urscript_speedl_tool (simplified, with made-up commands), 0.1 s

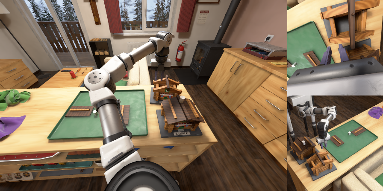R 98 332 532, 0 100 1, 100 0 -7, 25. Base. Camera 529, 0 67 74, 100 0 0

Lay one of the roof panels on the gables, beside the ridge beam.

speedl(in_tool([-0.125, -0.193, 0.094, 0.00, 0.01, -0.11]), a=5)
rq_move(201)
set_base([0.000, 0.000, 0.00])
